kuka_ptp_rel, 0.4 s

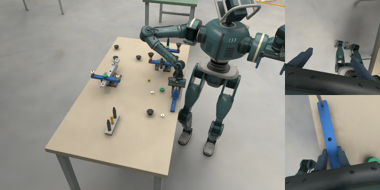R joints 99 49 -124 131 55 -59 -104, 386 -165 19, 32 10 -94, 28 -96 -1, 28. L joints 3 123 30 120 -45 98 -139, 289 300 343, 0 0 -100, 0 -100 0, 110. Torso joints 405. Base. Camera 1501 198 1065, -65 -36 -67, -49 87 1

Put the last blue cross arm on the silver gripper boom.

R: PTP_REL {A1 8.68, A2 13.92, A3 0.92, A4 4.85, A5 8.26, A6 -7.03, A7 -1.93}
R: GRIP(0.0)
